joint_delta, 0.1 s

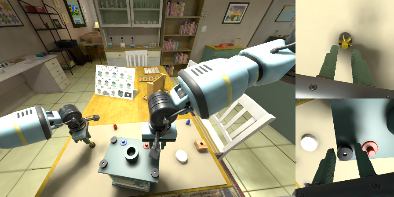R joints 140 19 -118 122 -74 62 97, 359 -61 225, 0 0 -100, 9 100 0, 32. L joints 101 52 -99 97 -99 74 -28, 495 303 88, 0 0 -100, -97 -25 0, 24. Torso joints 452. Base. Camera 172 -8 618, 78 -7 -62, -9 -100 0

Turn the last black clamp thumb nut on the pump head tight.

R481512525501486526238500 L503502501503500502501500 T499 B500500500
